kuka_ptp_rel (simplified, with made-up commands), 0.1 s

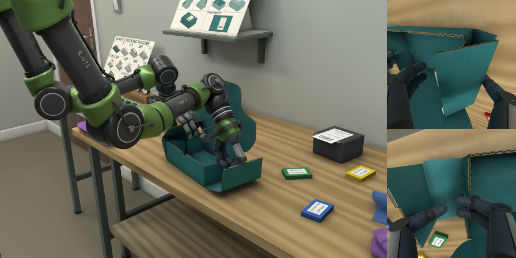R joints -18 18 78 -43 -104 -79, 567 -152 56, 6 -5 -100, 0 100 -5, 13, tips 0 -16 129, 12 14 130, -12 15 131. L joints -15 9 96 -21 -96 -77, 558 86 84, 22 -38 -90, 9 92 -37, 98, tips 0 60 145, 12 -55 147, -12 -55 146. Torso joints 676. Base. Camera -68 -1004 575, 48 80 -35, 85 -53 -4

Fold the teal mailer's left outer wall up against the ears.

R: GRIP(18.9)
L: PTP_REL {A1 2.25, A2 -0.17, A3 0.13, A4 4.57, A5 0.52, A6 -1.64}
L: GRIP(95.9)
L: SET_thumb({thumb_x 0.0, thumb_y -1.3, thumb_z 0.7})
